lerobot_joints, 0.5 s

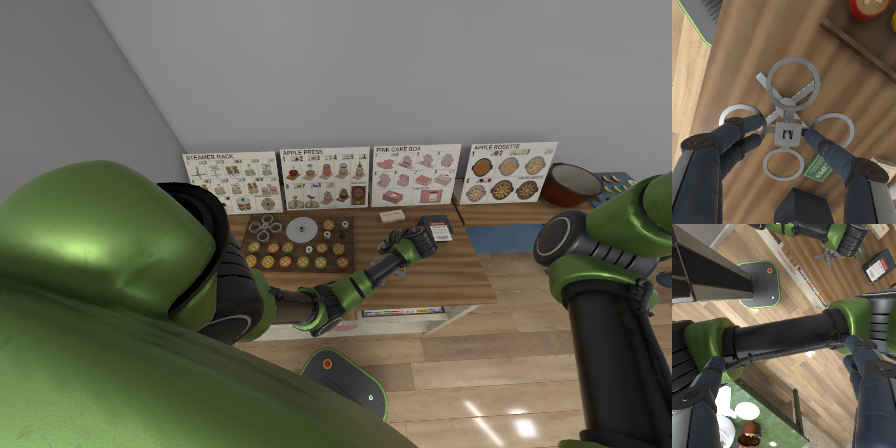R joints -4 76 129 -3 115 2, 274 -203 1500, 0 0 -100, 100 0 0, 126, tips 0 -75 146, 12 74 147, -12 74 147. L joints -25 16 87 -40 -94 -104, 560 76 916, 1 0 -100, 54 84 0, 46, tips 0 31 145, 12 -31 147, -12 -32 147. Torso joints 709. Base. Head 33 54. Camera 96 39 1706, 49 32 -81, 54 -84 0
{"right_j1.pos": -4.0, "right_j2.pos": 76.2, "right_j3.pos": 129.2, "right_j4.pos": -2.8, "right_j5.pos": 114.7, "right_j6.pos": 1.9, "right_grip.pos": 100, "right_thumb_x.pos": 0.0, "right_thumb_y.pos": -74.8, "right_thumb_z.pos": 145.6, "right_index_x.pos": 11.5, "right_index_y.pos": 73.6, "right_index_z.pos": 146.7, "right_middle_x.pos": -11.5, "right_middle_y.pos": 73.6, "right_middle_z.pos": 146.7, "left_j1.pos": -24.9, "left_j2.pos": 16.0, "left_j3.pos": 86.9, "left_j4.pos": -39.7, "left_j5.pos": -94.3, "left_j6.pos": -103.9, "left_grip.pos": 36, "left_thumb_x.pos": 0.0, "left_thumb_y.pos": 31.3, "left_thumb_z.pos": 145.2, "left_index_x.pos": 11.5, "left_index_y.pos": -31.2, "left_index_z.pos": 146.8, "left_middle_x.pos": -11.5, "left_middle_y.pos": -31.9, "left_middle_z.pos": 146.9, "t1.pos": 709.4, "forward.pos": 0.0, "left.pos": 0.0, "turn_left.pos": 0.0, "pan.pos": 33.0, "tilt.pos": 54.0}

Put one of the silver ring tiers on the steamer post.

{"right_j1.pos": -3.9, "right_j2.pos": 76.2, "right_j3.pos": 129.3, "right_j4.pos": -2.8, "right_j5.pos": 114.7, "right_j6.pos": 1.9, "right_grip.pos": 100, "right_thumb_x.pos": 0.0, "right_thumb_y.pos": -74.8, "right_thumb_z.pos": 145.6, "right_index_x.pos": 11.5, "right_index_y.pos": 73.6, "right_index_z.pos": 146.8, "right_middle_x.pos": -11.5, "right_middle_y.pos": 73.6, "right_middle_z.pos": 146.8, "left_j1.pos": -25.0, "left_j2.pos": 15.9, "left_j3.pos": 74.5, "left_j4.pos": -39.8, "left_j5.pos": -84.8, "left_j6.pos": -95.9, "left_grip.pos": 25, "left_thumb_x.pos": 0.0, "left_thumb_y.pos": 18.6, "left_thumb_z.pos": 142.7, "left_index_x.pos": 11.5, "left_index_y.pos": -21.2, "left_index_z.pos": 144.8, "left_middle_x.pos": -11.5, "left_middle_y.pos": -21.7, "left_middle_z.pos": 144.9, "t1.pos": 709.4, "forward.pos": 0.0, "left.pos": 0.0, "turn_left.pos": 0.0, "pan.pos": 33.0, "tilt.pos": 54.0}
